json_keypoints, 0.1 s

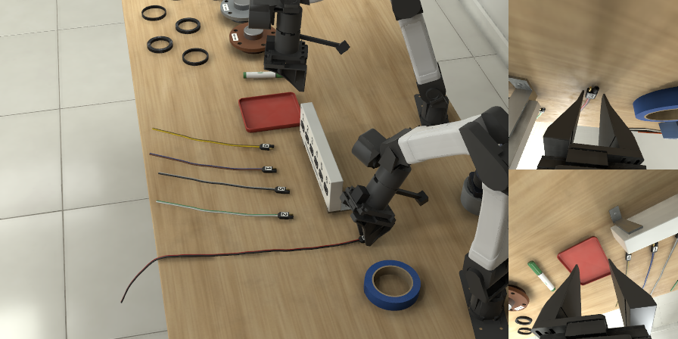R 395 -295 127, 6 5 -100, 8 100 5, 50. L 275 114 14, 46 18 -87, -29 96 5, 31. Camera 517 1321 1325, 0 -74 -68, -100 1 -1
{"right": {"points": [387.9, -300.4, 246.2, 392.6, -329.6, 124.7, 398.3, -259.5, 128.5]}, "left": {"points": [219.7, 91.8, 118.6, 267.7, 138.1, 15.6, 282.4, 89.4, 13.2]}}

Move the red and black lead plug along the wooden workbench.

{"right": {"points": [366.8, -288.3, 252.1, 372.8, -309.6, 131.0, 377.3, -254.8, 134.1]}, "left": {"points": [219.1, 92.9, 118.6, 266.6, 141.6, 16.0, 282.5, 89.3, 13.1]}}
